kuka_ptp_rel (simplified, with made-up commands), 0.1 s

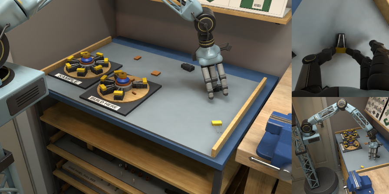R joints 9 64 -41 82 51 41 78, 742 -469 55, 12 -16 -98, -81 -59 0, 28, tips 0 -26 175, 30 95 176, 0 26 177, -30 95 176. Torso joints 659. Camera -413 -760 718, 75 39 -54, 46 -89 0

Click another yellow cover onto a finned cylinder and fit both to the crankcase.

PTP_REL {A1 -0.16, A2 -1.00, A3 -0.36, A4 0.27, A5 -0.57, A6 0.84, A7 -0.03}
GRIP(13.3)
SET_thumb({thumb_x 0.0, thumb_y -1.6, thumb_z 0.5})
SET_middle({middle_x 0.0, middle_y 3.0, middle_z 1.6})
